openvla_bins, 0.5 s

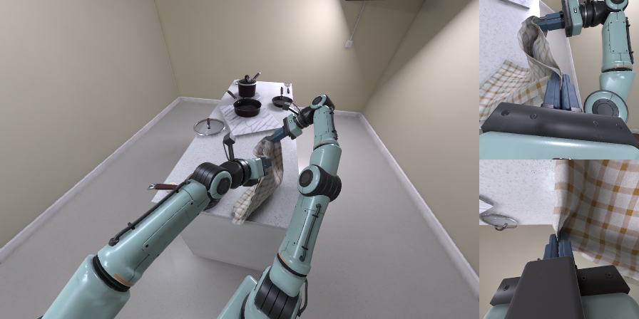R 153 -94 717, -66 44 61, -6 77 -63, 7. L 83 10 507, 63 -15 76, 75 -11 -65, 7. Camera 1622, 0 -72 -69

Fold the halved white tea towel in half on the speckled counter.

145 123 126 155 141 130 20 142 125 131 128 128 128 15
